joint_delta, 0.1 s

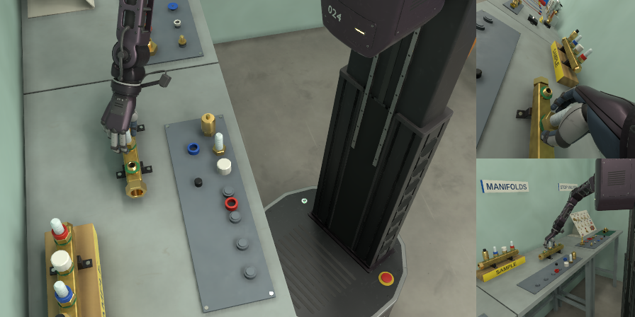R joints 73 59 -128 86 -3 -3 87, 454 -292 83, 0 -1 -100, 86 51 0, 38, tips 13 14 104, 20 65 106, 5 65 106, -8 34 55, -18 33 50. Torso joints 850. Base. Camera 786 499 1123, -38 -46 -80, -77 63 0

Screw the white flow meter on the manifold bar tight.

R479468543359359785413499t500499500i500500500m500500500r500500500l500500500
